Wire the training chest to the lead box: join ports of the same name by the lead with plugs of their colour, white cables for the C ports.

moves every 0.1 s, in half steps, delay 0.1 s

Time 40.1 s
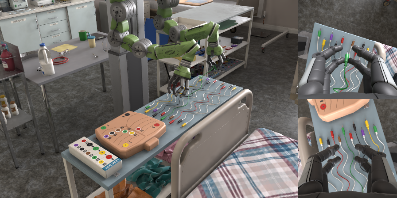C528 R531685606461584463442508581038t518473647i518527647m482527647r482473647e489640665 L599674682516598514589492456023t518519647i518480647m482486646r482509644e544636732

R521526524479492531500 L527480535466492518500e513506530
R520526523477492533500e525502506 L534490542474494515500e515512523
R521526521477492533500e554494509 L537494545478494514500
R521528521478492534500e563498507 L536496543477494513500e513498510
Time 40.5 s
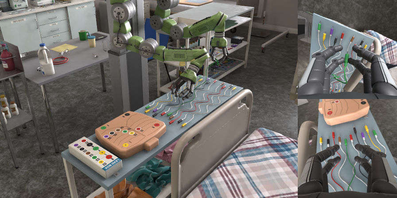C528 R535690610446568450436507577038t518473647i518527647m482527647r482473647e496641667 L604671688503600492592495462023t518519647i518480647m482486646r482509644e546637737

R521526521479492531500 L536498543477494513500
R516526521481492527500 L536496543478494514500
R513520517484494522500 L531494537481494512500
R510516513489496518500 L523498530483496508500
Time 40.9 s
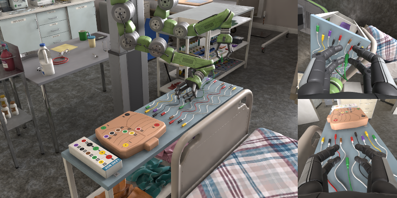C528 R540696615435541436430502572038t518473647i518527647m482527647r482473647e512640669 L614670698492596473595499467023t518519647i518480647m482486646r482509644e552636742

R505508506494498509500 L512498519491498504500
R498502501
hold
hold
